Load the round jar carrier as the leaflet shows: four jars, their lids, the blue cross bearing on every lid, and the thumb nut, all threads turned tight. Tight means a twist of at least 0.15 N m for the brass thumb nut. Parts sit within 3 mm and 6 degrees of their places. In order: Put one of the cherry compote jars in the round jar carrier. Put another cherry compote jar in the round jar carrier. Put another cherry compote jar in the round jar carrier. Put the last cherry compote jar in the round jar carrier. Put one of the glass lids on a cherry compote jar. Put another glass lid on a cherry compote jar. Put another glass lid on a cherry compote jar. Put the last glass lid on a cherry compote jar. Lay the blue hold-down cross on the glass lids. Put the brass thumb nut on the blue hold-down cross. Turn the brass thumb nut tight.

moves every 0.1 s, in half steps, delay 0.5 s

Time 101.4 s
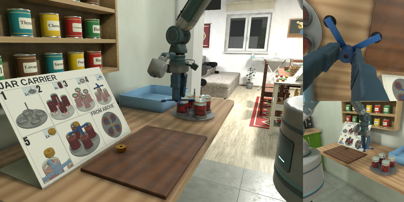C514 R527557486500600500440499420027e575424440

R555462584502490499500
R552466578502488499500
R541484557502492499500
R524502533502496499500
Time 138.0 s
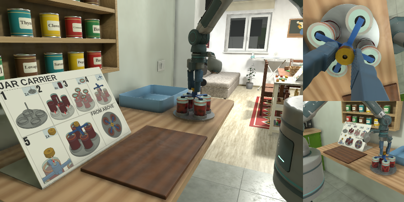C514 R554558525501600500536500407031e589432461

R495496509503612500500
R497496510503614500500
R499496511503614499500
R503496511502612501500
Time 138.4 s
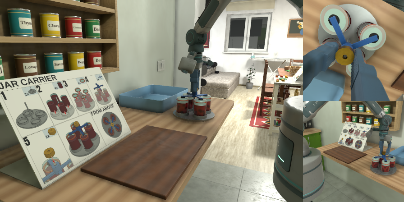C514 R551558525500600500455500411031e588433461

R506496510502612500500
R510496511502612500500
R512496508502612499500
R514496507502612499500
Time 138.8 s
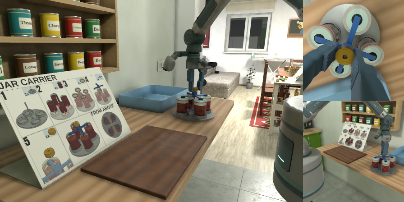C514 R549559528500600500403500475031e587435462

R516496504501612499500
R516496501501612498500
R518496498501612498500
R517496494500612498500
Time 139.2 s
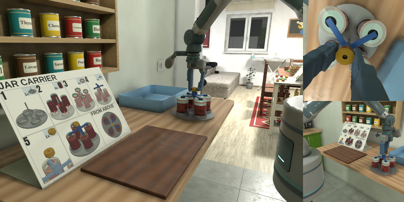C514 R550559531500600500417500556031e588437464

R517496491500608498500
R514496490499588498500
R510496493499564498512
R507496492499534498500
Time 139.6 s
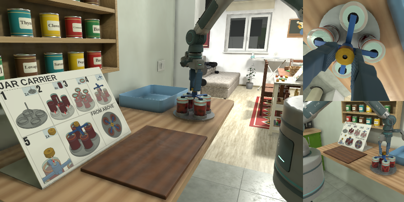C514 R552559533499600500487500599031e589437465

hold
hold
R500498500500496500500
R500498503500476500500
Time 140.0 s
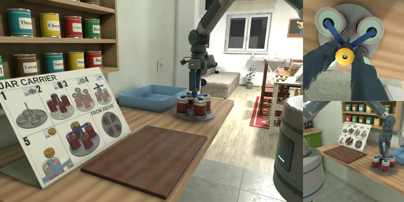C514 R555559532499600500560500580031e590435464

R499498507500450500500
R494496508500422500500
R487496506500398500500
R483496501501388502500
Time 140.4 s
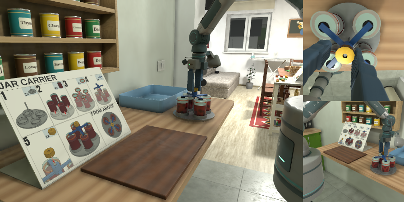C514 R556559531500600500571500570043e591435464

R483498496500386502500
R484498492500386502500
R484496489500386500500
R487496485500386500500
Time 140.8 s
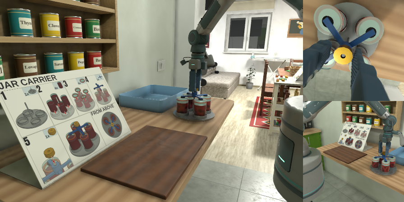C514 R555559533500600500543500590043e590437465

R489496482499388502500
R494496481500388503500
R497496479501386502500
R501498477500386500500
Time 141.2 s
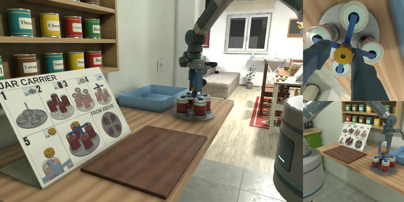C514 R551559533500600500460500592043e588438465

R504498478498386500500
R509498481498386500500
R512496483500388500500
R515496483500388500500
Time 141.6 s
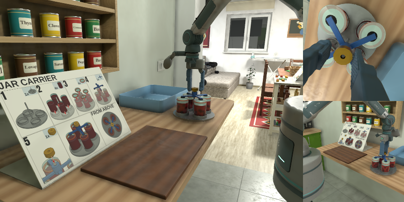C514 R548559530500600500405500530043e587437464

R517496486497386500500
R519498492497386499500
R520498496500386500500
R522496498500386500500
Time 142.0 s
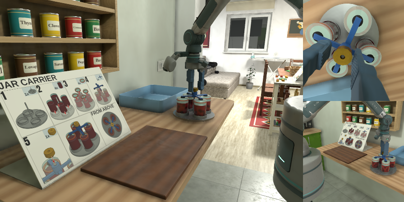C514 R549559526500600501415500447043e587434461

R520496501500390500500
R512498508500410500500
R504498509500436500476
R502498504500466500500
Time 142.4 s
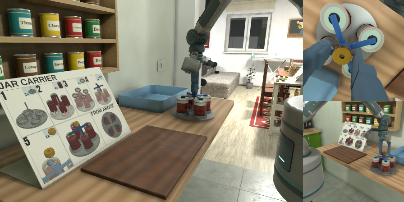C514 R552559524500600500484500401043e588432461

R501496499
R503496497501500499500
hold
hold
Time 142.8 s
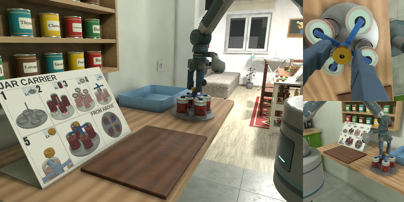C514 R556559525499600500559501419043e590432461

R500496494500526500500
R497496492500554500500
R492496491500584500500
R489496491500606500500
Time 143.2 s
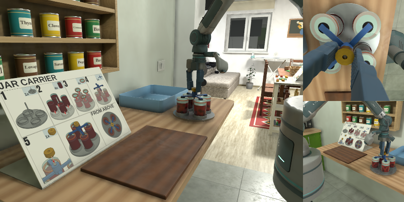C514 R556559526500600500571500429031e590432462

R487496494500616500500
R486496497500618500500
R488496500500618502500
R488496503502616501500
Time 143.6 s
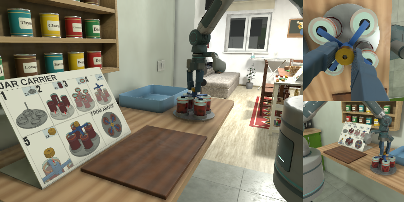C514 R555559525500600500556500417031e590432461

R492496506503616501500
R493496508501618502500
R497496510502618501500
R499496511502612501500
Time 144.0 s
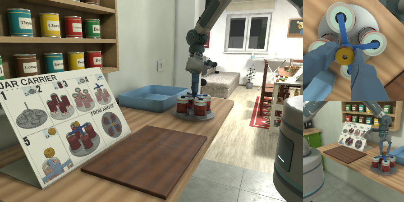C514 R552559525501600500476500403031e588433461

R502496509502586500500
R504496504502560500500
R504496502502546500500
R504496501502540500500
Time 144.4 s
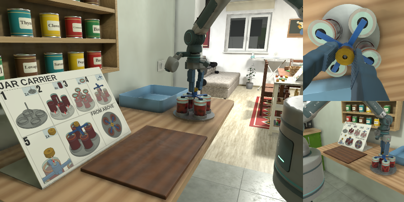C514 R549559527500600500410500457031e587435462

R504496501502538499500
R504496500502540499500
R505496502500540500500
R505496502500538500500
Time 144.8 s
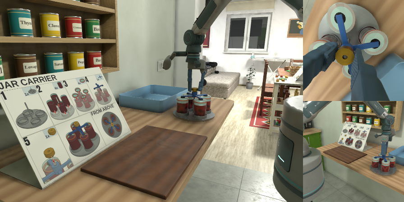C514 R549559529500600500402500521031e587436463

R506496501500538500500
R506496501502538499500
R507496499501538499500
R507496498500538500500
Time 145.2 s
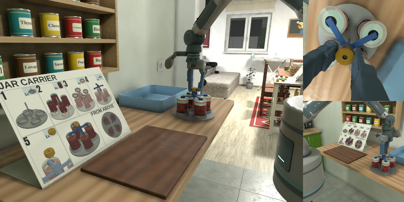C514 R549559531500600500415500552031e587437464

R507496498500540500500
R508496499500540500500
R508496498500538500500
R508496497501538498500
